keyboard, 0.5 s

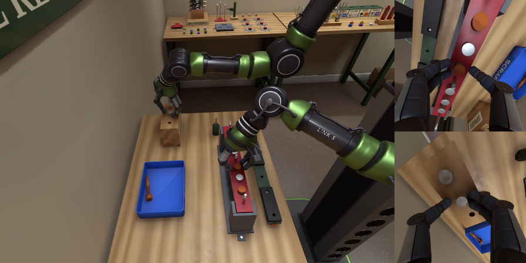R -136 559 703, 0 100 0, 92 0 -39, 32, tips 0 -25 145, 12 24 147, -12 24 146. L 104 543 409, 0 100 -1, -96 0 -29, 32, tips 0 25 145, 12 -24 146, -12 -24 146. Base. Camera 684, -2 69 72, 100 3 0

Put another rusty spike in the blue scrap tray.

R> x1 L> x1
